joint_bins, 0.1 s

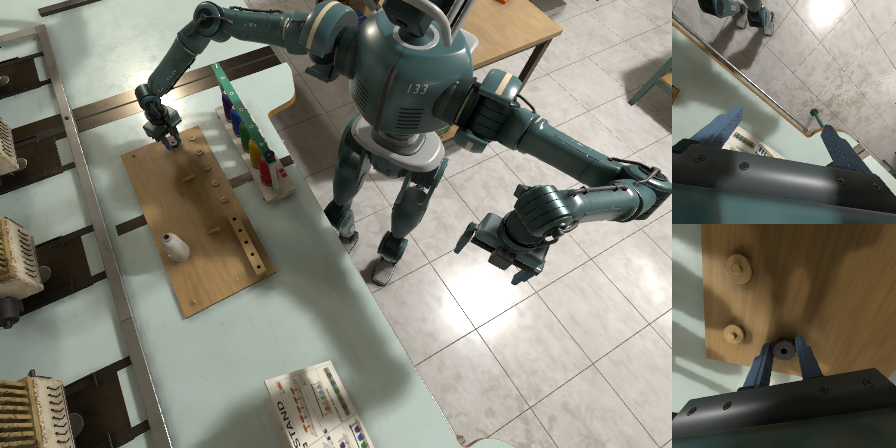R joints 76 78 -120 57 -65 53 -119, 328 -665 23, 0 0 -100, 100 -1 0, 32. L joints 122 75 -95 112 108 -110 40, 362 359 385, 0 0 -100, 0 100 0, 110. Torso joints 478. Base. Camera 758 234 1068, -40 -22 -89, -53 85 3

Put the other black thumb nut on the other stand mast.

128 128 128 128 128 128 128 59 128 128 128 128 128 128 128 255 128 128 128 128
